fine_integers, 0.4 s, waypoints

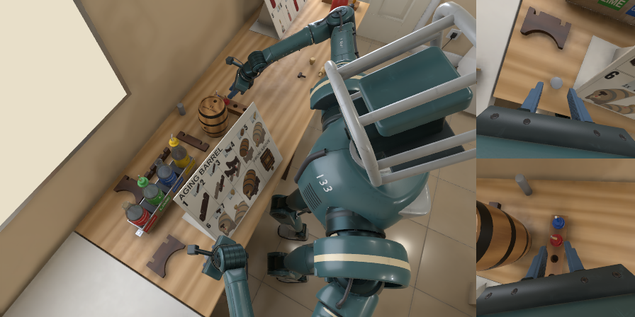R 411 -479 899, 51 -2 -86, -4 -100 0, 34. L 387 194 893, 36 -10 -93, -31 -95 -1, 48. Base. Camera 265 305 1766, 8 -47 -88, -99 -12 -3
41104,-47939,89920,30162,-626,8329,3351,38670,19418,89299,30004,-4748,5928,4775,0,0,0

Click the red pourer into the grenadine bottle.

43391,-48004,86012,30195,-793,8468,3351,38675,19390,89313,30006,-4747,5924,4774,13,-20,-5
